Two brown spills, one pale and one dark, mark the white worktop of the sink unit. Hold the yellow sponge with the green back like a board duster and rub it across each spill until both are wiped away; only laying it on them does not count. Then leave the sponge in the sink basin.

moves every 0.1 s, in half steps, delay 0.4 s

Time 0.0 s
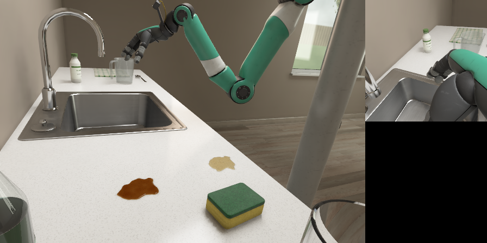C520 R448526488448580471448498586119t521486652i530630654m506630655

hold
R507502490503496503500
R515504475508488506500
R525506460512480507500
R531510449517474509500
R536512442518472511500
R537512440518472511500
R537512440518470513500
R537510440518470513500
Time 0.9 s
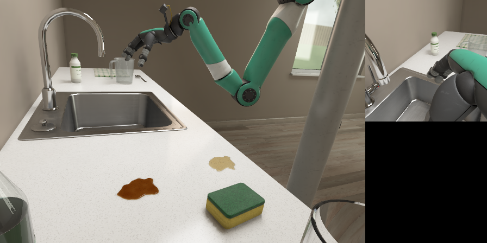C520 R453527480448580471437487577119t521486652i530630654m506630655

R537510440518470511500
R537512440518470511500
R537510440517470512500
R537510440517470512500
R536510439518470511500
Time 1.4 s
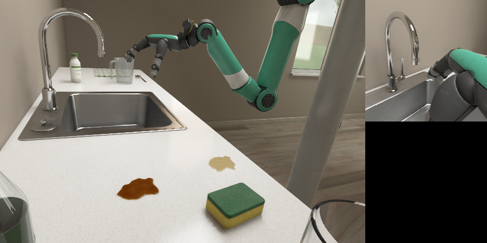C520 R464530464447580472422466552119t521486652i530630654m506630655

R537510440518470511500
R539512439517470512500
R539512439518470511500
R536510439517470509500
R536510439517470509500
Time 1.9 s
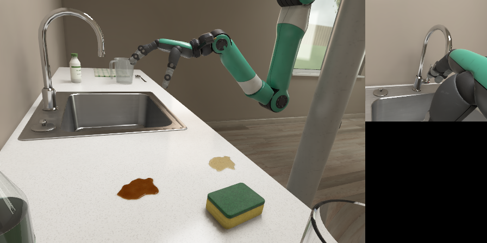C520 R475533447446579471416450521119t521486652i530630654m506630655

R537512440518470511500
R537512440518470511500
R536512439518470511500
R537510438518470511500
R537510438517470509500
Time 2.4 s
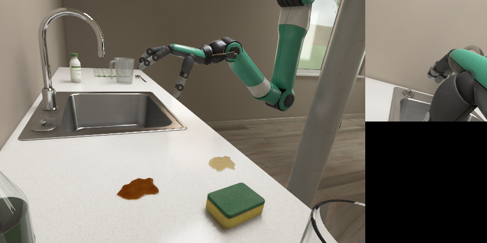C520 R486536430445578470421440488119t521486652i530630654m506630655

R536510439517470509500
R536512439518470511500
R537512440518470511500
R537510440520470509500
R536510439520468509500
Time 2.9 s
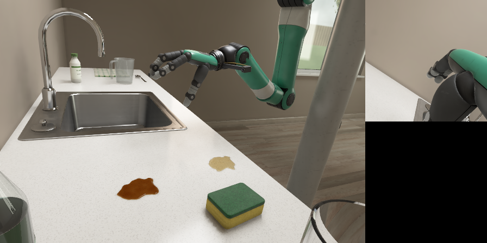C520 R498539411445578470438437453119t521486652i530630654m506630655

R535512440518468508500
R535512440518470508500
R535510440518470511500
R536512442518470511500
R536512442518470508500
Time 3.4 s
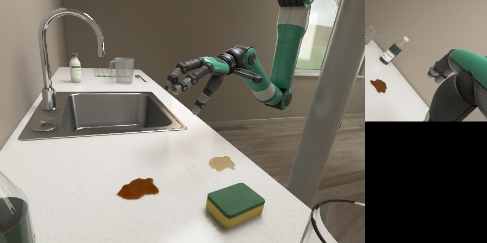C520 R507542396445578469459443429119t521486652i530630654m506630655

R534514443520470509500
R532512443520470509500
R534512443520470509500
R533512444520470509500
R533512444518470508500
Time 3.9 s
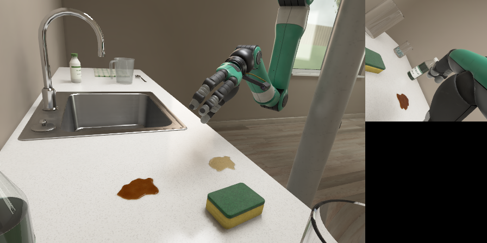C520 R518545380445577468487454412119t521486652i530630654m506630655

R533512444518470508500
R533514447520470509500
R533514447520470509500
R533514447520470509500
R531514449520472509500
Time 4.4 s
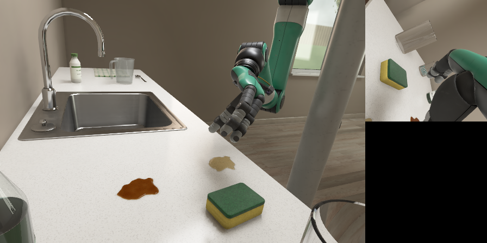C520 R528549365446578467517472405119t521486652i530630654m506630655

R530514450518472508500
R525512460515474508500
R518508469511482506500
R512504481507490502500
R504502493503496500500
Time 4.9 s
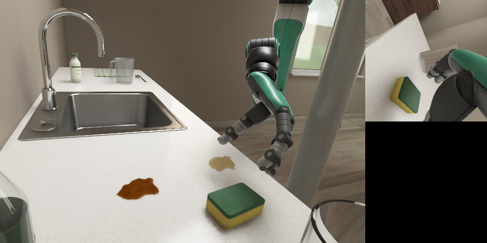C520 R537553350447579468545493411119t521486652i530630654m506630655

hold
hold
R499502499
R490514490t500506501i500494501m500494500
R482526478t500511501i500489501m500488500
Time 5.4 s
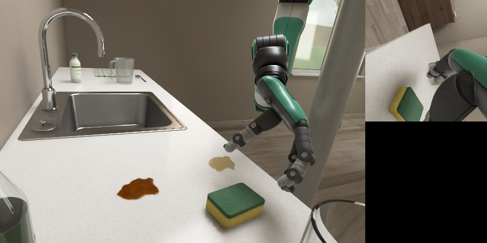C520 R540555346448579468553500415119t521486652i530630654m506630655

R477536472500502500500t500511501i500487500m500488500
R475540474t500512500i500489500m500488500
R479540481499502501500t500512500i500489500m500488500
R485538487t500512500i500488500m500488500
R492534491t500512500i500489500m500488500
